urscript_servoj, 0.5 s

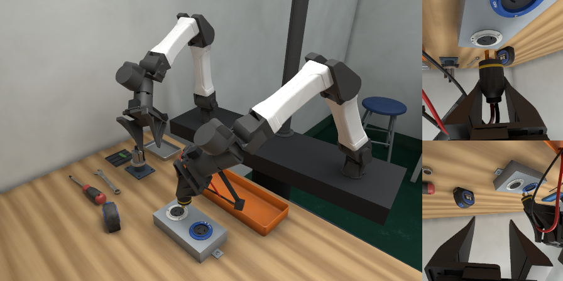R joints 6 6 111 20 64 0, 469 -184 973, 57 50 -65, -40 86 32, 58. L joints 25 31 90 9 57 -27, 520 -2 930, 34 -76 -55, 92 40 3, 37. Camera 928 433 1433, -66 -55 -51, -63 77 -1
servoj([0.0988, 0.1032, 1.9311, 0.3438, 1.1102, -0.0063]) # right
rq_move(58) # right
servoj([0.4429, 0.5465, 1.5776, 0.1559, 0.9985, -0.4673]) # left
rq_move(130) # left

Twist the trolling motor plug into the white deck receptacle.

servoj([0.4668, 0.6476, 1.5084, 0.1636, 1.0155, -0.4675]) # left
rq_move(164) # left
